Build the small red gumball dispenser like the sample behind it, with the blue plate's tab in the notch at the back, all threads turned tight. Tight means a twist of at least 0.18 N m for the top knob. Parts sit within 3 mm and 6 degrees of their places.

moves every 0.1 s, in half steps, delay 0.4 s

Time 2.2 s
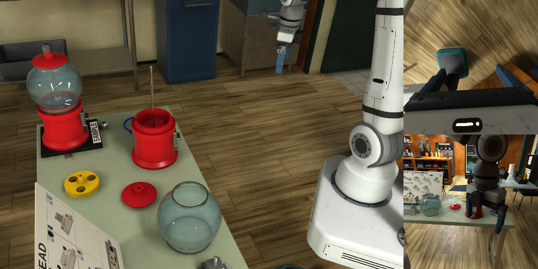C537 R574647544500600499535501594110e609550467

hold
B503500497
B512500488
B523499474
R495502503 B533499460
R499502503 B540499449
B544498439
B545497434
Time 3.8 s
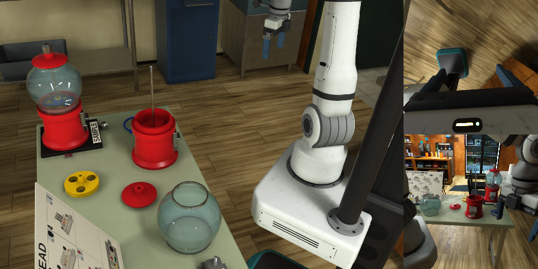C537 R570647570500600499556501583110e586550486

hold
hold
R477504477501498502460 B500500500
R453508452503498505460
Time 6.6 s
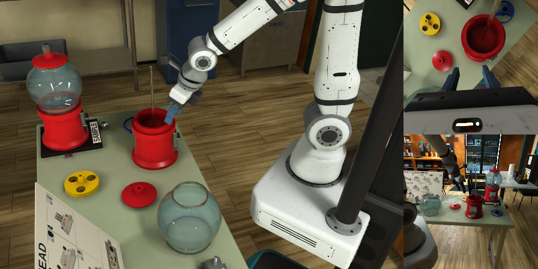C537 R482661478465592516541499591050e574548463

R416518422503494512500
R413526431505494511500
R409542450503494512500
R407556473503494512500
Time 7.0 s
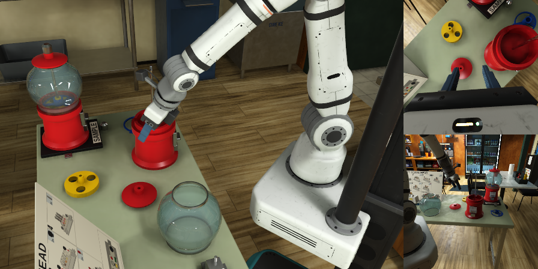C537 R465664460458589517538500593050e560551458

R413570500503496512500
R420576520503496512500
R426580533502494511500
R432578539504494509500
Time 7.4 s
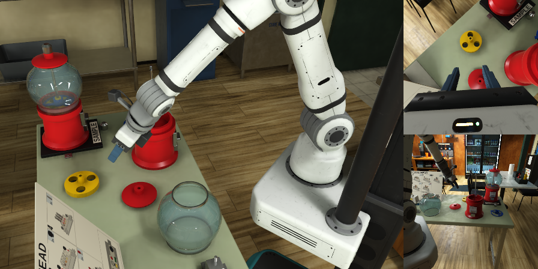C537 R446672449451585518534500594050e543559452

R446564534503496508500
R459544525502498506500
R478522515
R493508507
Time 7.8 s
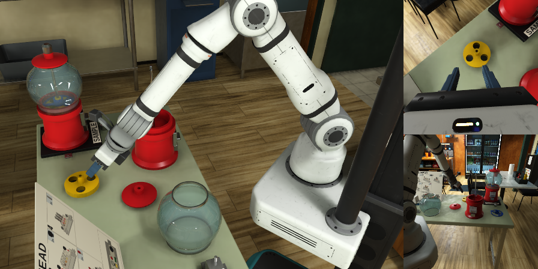C537 R430689454444581518530500595050e525572452

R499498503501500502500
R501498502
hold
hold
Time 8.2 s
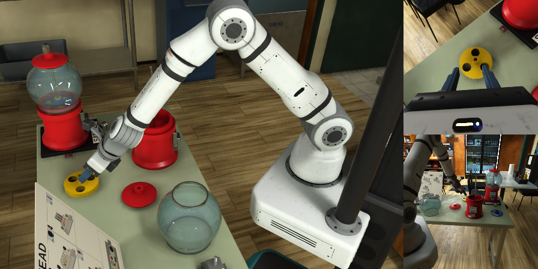C537 R425695458442579518529500596050e519577454

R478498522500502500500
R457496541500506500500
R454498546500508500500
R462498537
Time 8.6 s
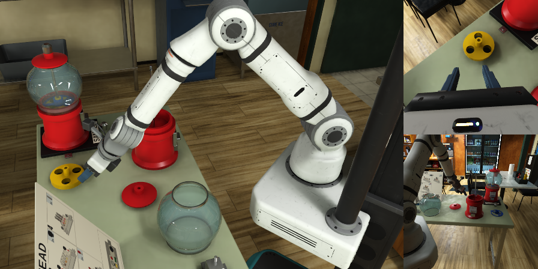C537 R425695458441579518529500596050e519577454

R478496522500502500500
hold
hold
R502500499
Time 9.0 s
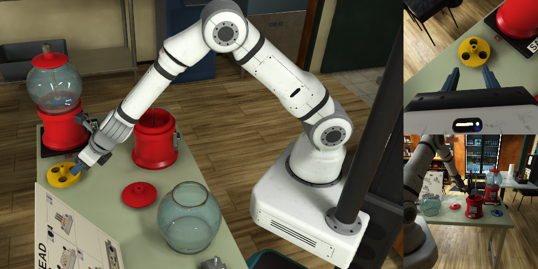C537 R416694466442579521533500594050e515581457

hold
hold
R486510507500500500486
R470518516
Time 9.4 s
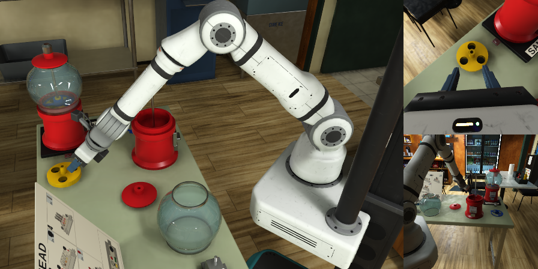C537 R415694467442579521534500594050e514581458

R458526521
R458526521
R463528517
R468530514
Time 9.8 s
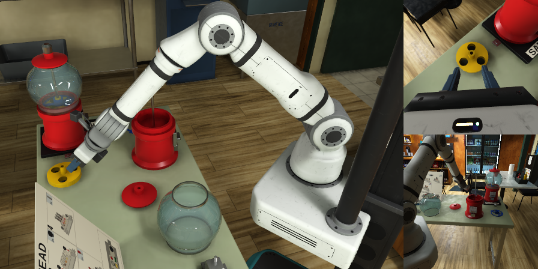C537 R412696469442579521534500594038e512584459

R473528511
R478524507
R488514503
hold
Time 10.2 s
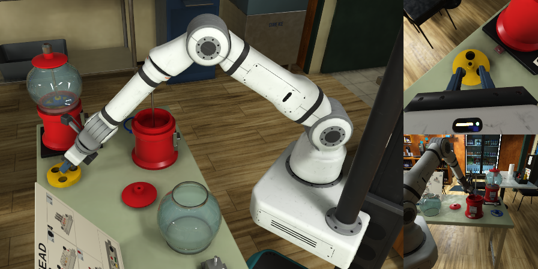C537 R404703472443579521534500594036e506592461

hold
R503498501501500502464
R500500500
hold
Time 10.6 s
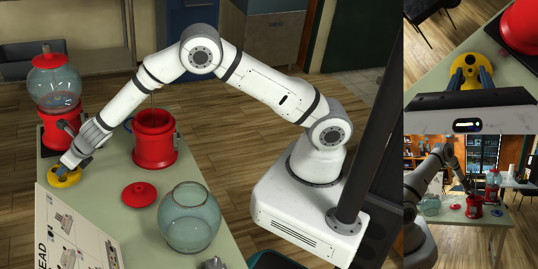C537 R401706473442579521534500594036e503596461

hold
hold
hold
hold
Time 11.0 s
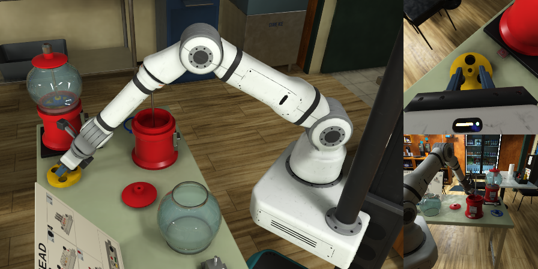C537 R401706473442579521534500594036e504596461

hold
hold
hold
hold
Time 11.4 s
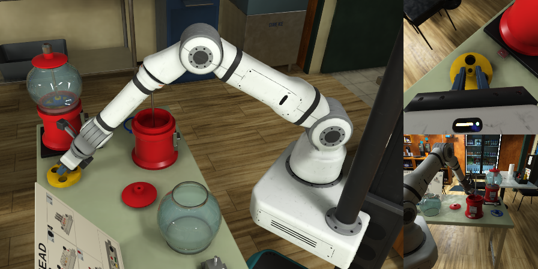C537 R401706473442579521534500594018e504596461

hold
R503468501500502500500
R508434502500504500500
R524406503500508500500
R538396506500512500500
R543392507500512500500
R545392506500514500500
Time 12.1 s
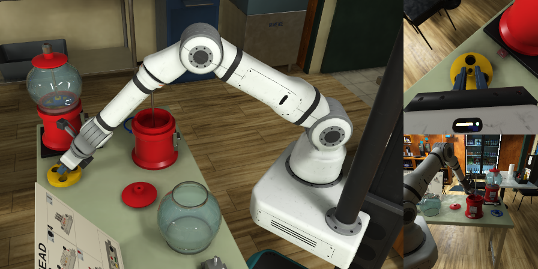C537 R401702473442579522535500594018e506592461

R545392506500514500500
R545392506500514500500
R543394507499514498500
R543394507499514498500
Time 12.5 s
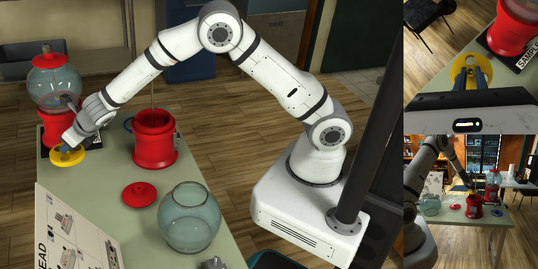C537 R409680475444579526542500591018e519577460

R546394510500514500500
R549394515500514500500
R554398524500514500500
R557406531500516500500
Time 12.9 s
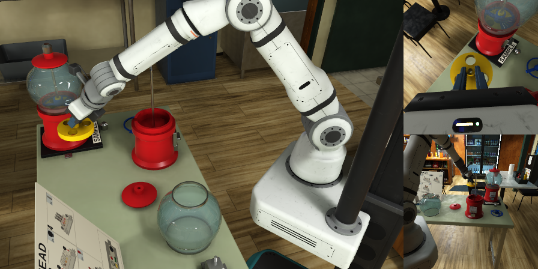C537 R419658476447579531551500586018e533565460

R561412541500516500500
R567420549500514500500
R579434553502514499500
R589452553502516499500
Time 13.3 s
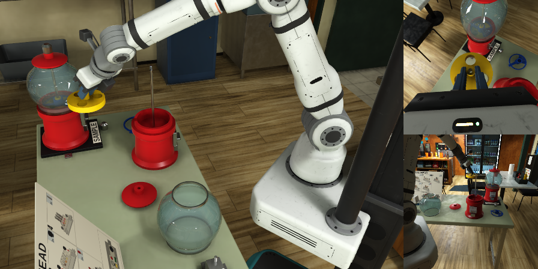C537 R429636480450579536559500581018e548556461

R594476547500516500500
R597496543500514500500
R581504535500510500500
R560506525500508500500
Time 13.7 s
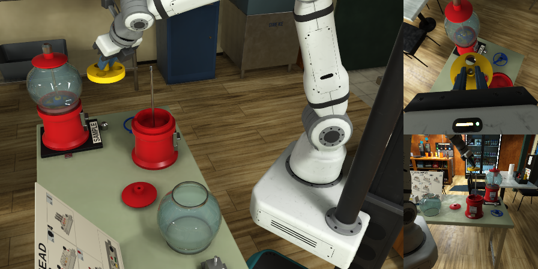C537 R445620490455579541568500574018e564550463

R537504516502506499500
R523502509
hold
R503500501
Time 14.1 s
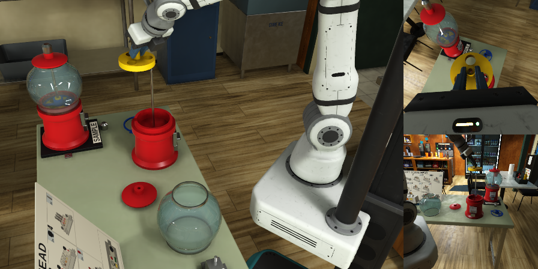C537 R463619498458579545574501567018e578548463

hold
hold
R501498502
R502498503
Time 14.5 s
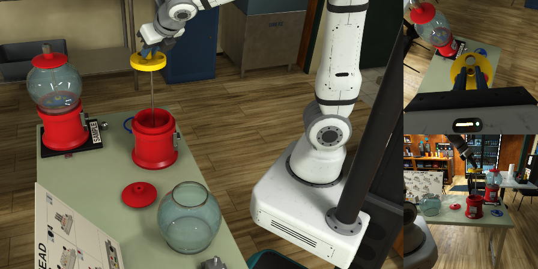C537 R468620500459579547575500566018e580547463

R504500507
R507500510
R505500511
R504504507
R502508503
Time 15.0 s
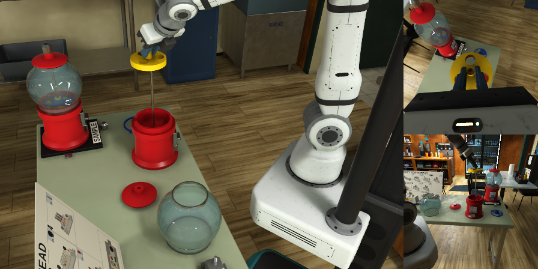C537 R468620501459579546575500566018e581547463

R500508500
R500510500
R500510500
R500510500
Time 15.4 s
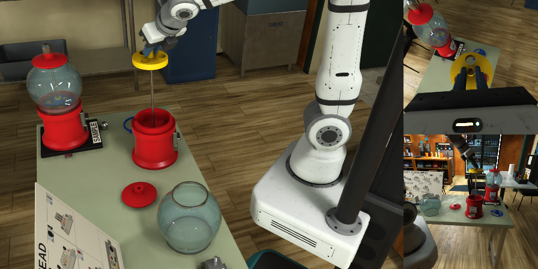C537 R469621502459579546575500566018e581547463

R500510500
R502510499
R500496500
hold
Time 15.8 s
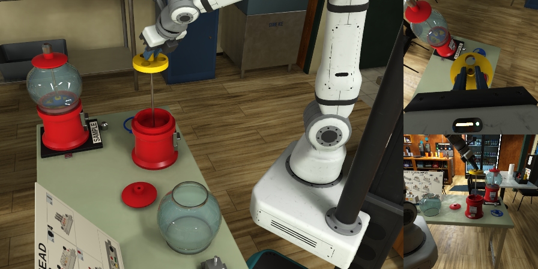C537 R469623503459579547575500566018e580547463

hold
hold
hold
hold
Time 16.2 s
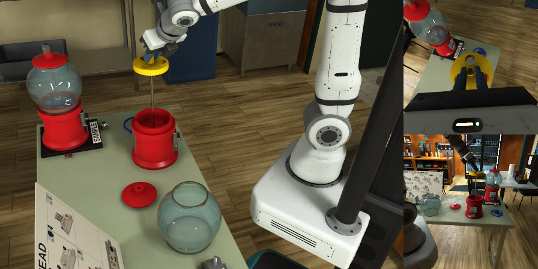C537 R469623503459579547575500566018e580547463

R500500500
R500504500
R500506500
R500508500
R500506500
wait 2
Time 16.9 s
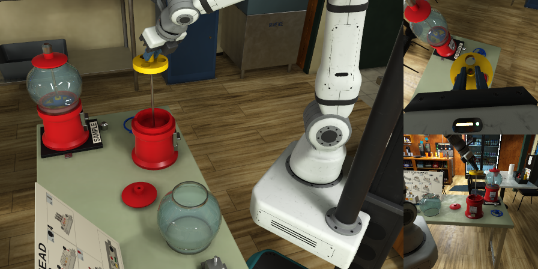C537 R469624502459579547575500566018e580547463

R500526500
R500554500
R499578498
R499586498
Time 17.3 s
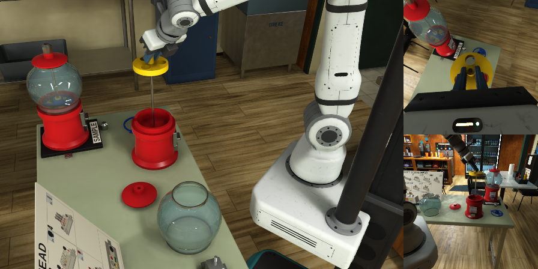C537 R469625503459579547575500566018e580547463

R500592500
R498592501
R498592501
R499592498
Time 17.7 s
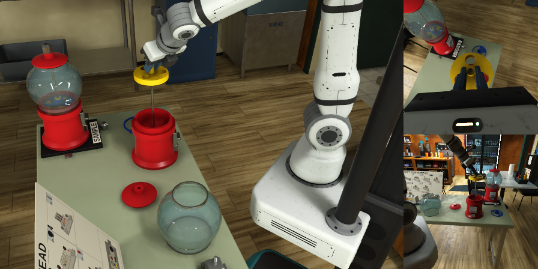C537 R469637502459579547575500566018e574548464

R499590498
R499586498
R497568499
R499548498
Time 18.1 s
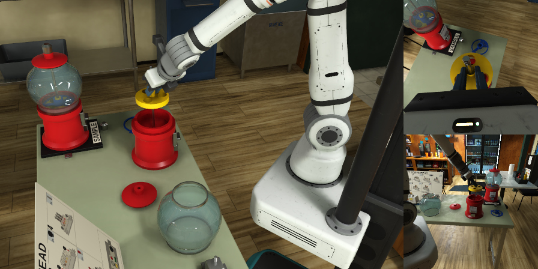C537 R469656502459578547575500566018e562551466

R499530498
R498522501
R498512501
hold
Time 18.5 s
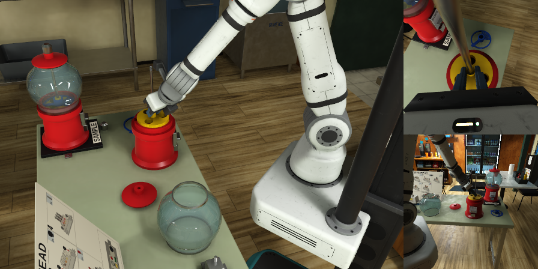C537 R469673502459578547575500566018e551555467

R499504498497500499500
hold
hold
R499502498497500499518
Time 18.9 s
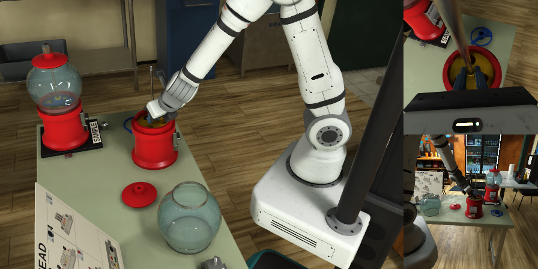C537 R469676502459578547575500566018e548556467

R500500500
hold
hold
R500498500500500500500
hold
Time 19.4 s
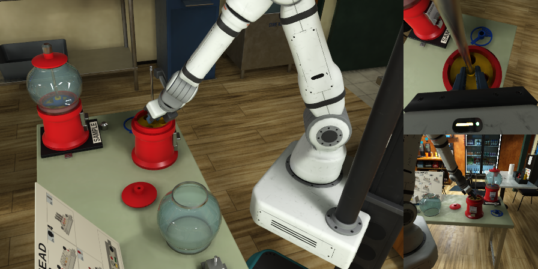C537 R469677502459579547575500566028e548556467

hold
hold
R512474485
R523446473500500500524
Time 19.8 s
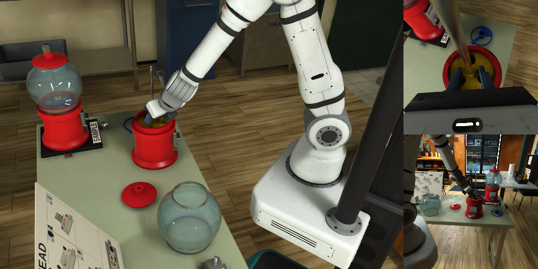C537 R469676502459579546575500566036e549556467

R527418472500496500500
R519404482500490500500
R505394497500484500500
R497388507500480500500
R495386511502478499500
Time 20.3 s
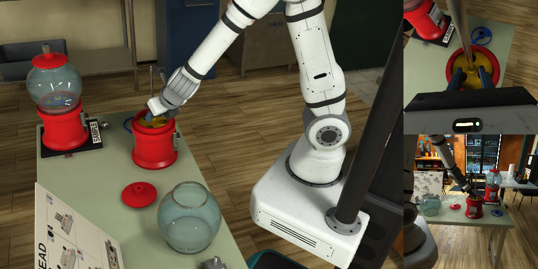C537 R472669499459579546575500566039e559552465

R495386511502478499500
R493388514500478500500
R488392525500476500500
R482404546502474499500
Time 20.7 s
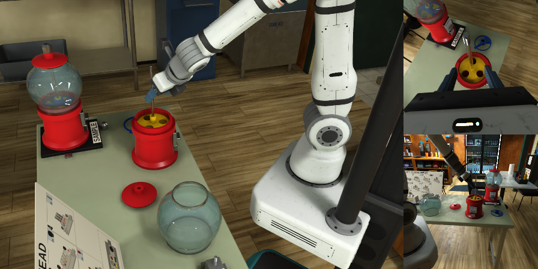C537 R473646498454579541567500575060e578548463

R476418564502472499500
R469442583500474500500
R465466598500474500500
R462492605502476499500
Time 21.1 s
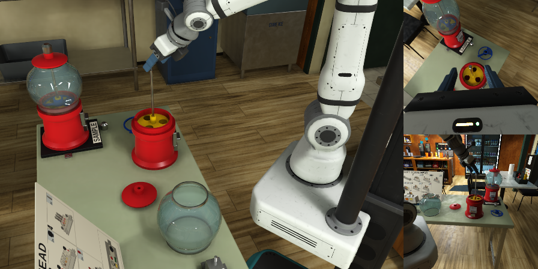C537 R471623502448579532553500585060e587547463

R464510604503476501500
R467534594503474501500
R470558585503472501500
R476582562500474500500
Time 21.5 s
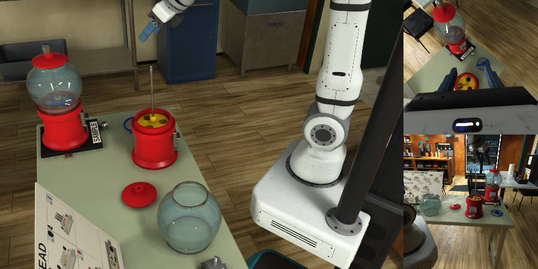C537 R464612521443579521536501593060e577548468

R485600542500474500500
R492608520503476501500
R497612509503478501500
R498614504500478500500
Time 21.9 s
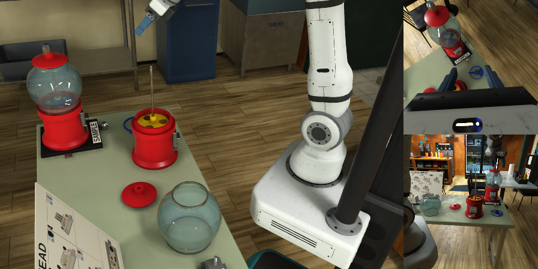C537 R457621540439579510517500599060e564552482

R498616504500478500500
R498614504500480500500
R499614503502480499500
R499614503502478499500
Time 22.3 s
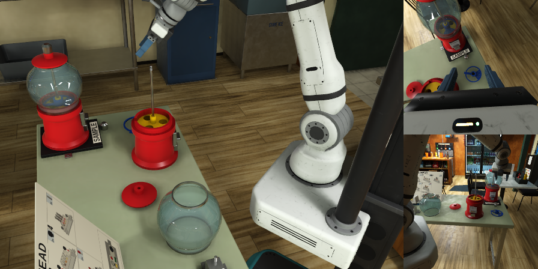C537 R456644544438579500500500600060e555558492

R499614506500478500500
R498612504500478500500
R499608503500480500500
R499588503500484500500
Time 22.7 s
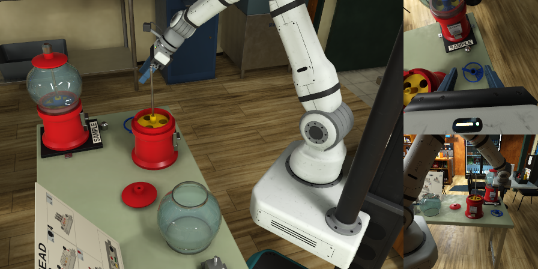C537 R455669545439579490485500599060e545568503

R499562503501488502500
R501532502
hold
hold
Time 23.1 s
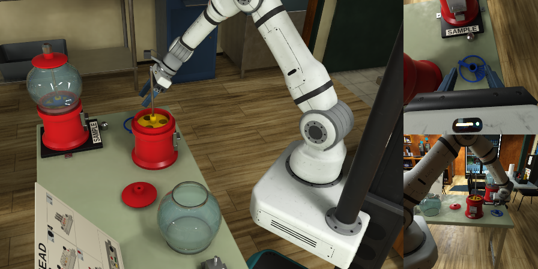C537 R455692546442579481470501595060e535580513

hold
hold
hold
R492516498500500500487
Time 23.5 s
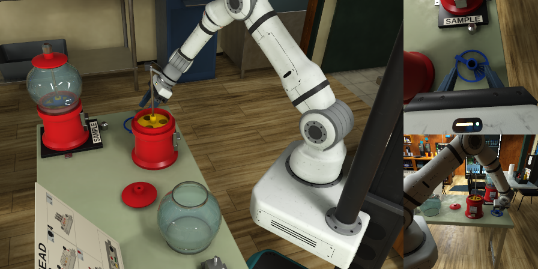C537 R455698546442579479466500594060e534583515

R483534497
R478540496
R477536494
R478530493
R481526493500500500460
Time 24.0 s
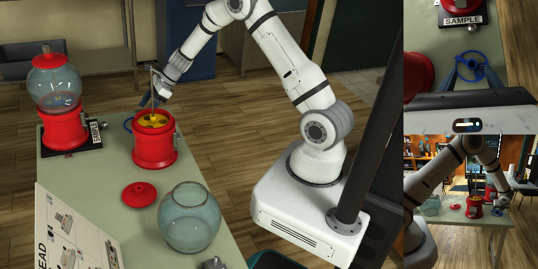C537 R454700546442579479466500594055e532586516

R489516495500500500460
R497504499500500500462
R500500500
hold
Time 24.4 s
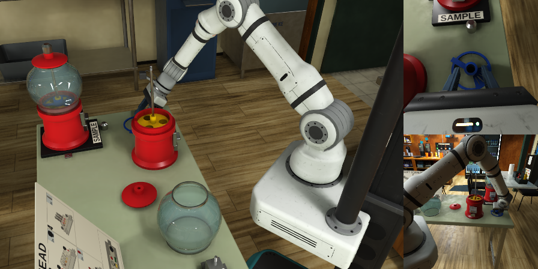C537 R449708545442579479466500594043e527591517

hold
hold
hold
hold
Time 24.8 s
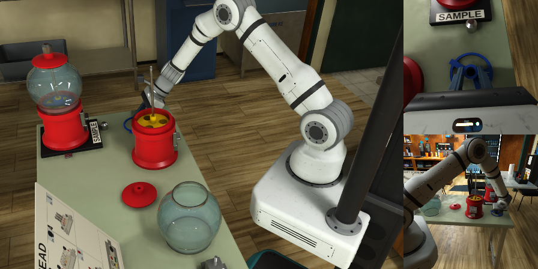C537 R448709544442579479466500594029e527592517

R502468499500502500500
R502434496500506500500
R503404491500516500500
R505392487500526500500
R506388484500530500500
R506388484500532500500
R507388486500532500500
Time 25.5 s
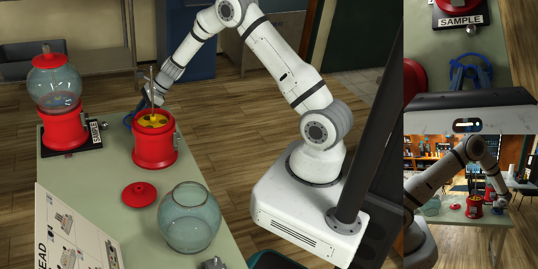C537 R448700544441579481469500595029e531584512

R507386486500532500500
R507386486500532500500
R506388484500532500500
R506390484498532501500
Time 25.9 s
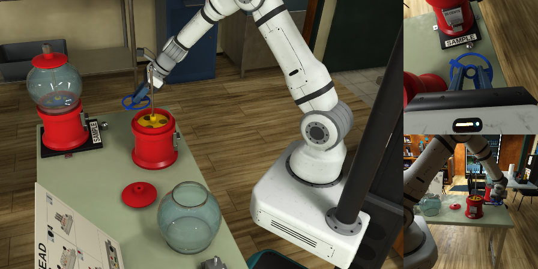C537 R449677541439579495491500600029e542567499

R509388484498532501500
R510388486500532500500
R509390482500532500500
R513400472498534501500
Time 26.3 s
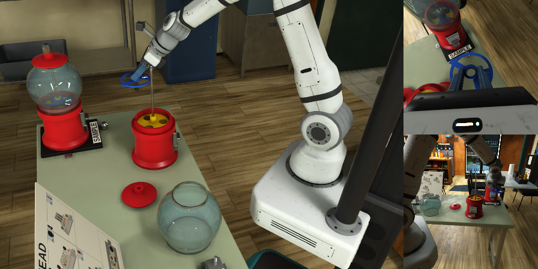C537 R451653538439579509515499599029e554557486

R521416457498536501500
R534452432500534500500
R542488412500532500500
R547508406497532499500
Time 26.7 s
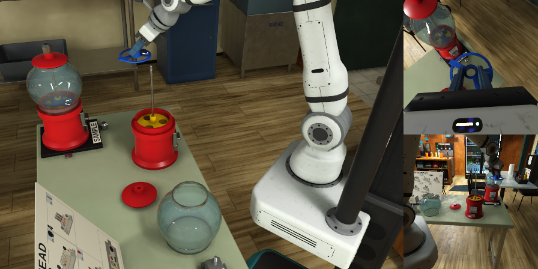C537 R453629534443579523537500593029e564551476

R548510410497530499500
R541508429500524500500
R530506448500518500500
R518506466497514499500
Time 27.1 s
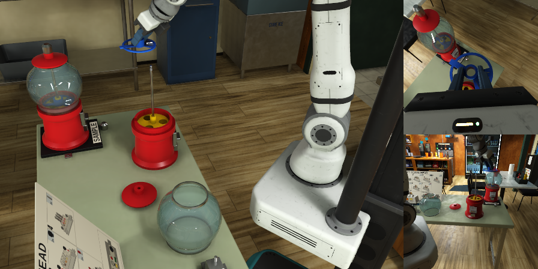C537 R460621518450578537559500581029e575548467

R510504479497508499500
R505502489
hold
hold
